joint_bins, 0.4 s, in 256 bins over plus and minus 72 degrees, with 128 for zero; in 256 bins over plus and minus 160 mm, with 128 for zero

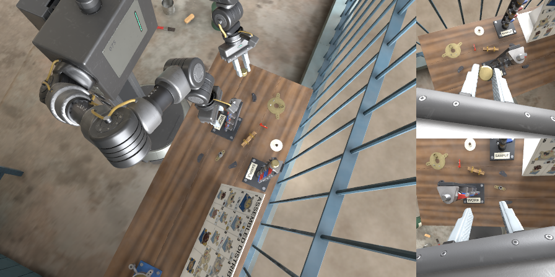R joints 126 15 -110 115 -65 11 -2, 506 -89 1103, 28 6 -96, 20 -98 0, 49. L joints 124 27 -108 126 -58 -8 -21, 519 102 1111, 47 -28 -84, -51 -86 0, 25. Torso joints 745. Base. Camera 610 -393 2016, -11 23 -97, 91 42 0

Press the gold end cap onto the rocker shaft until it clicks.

127 176 127 153 140 95 81 113 130 104 132 121 124 140 150 0 129 128 128 128
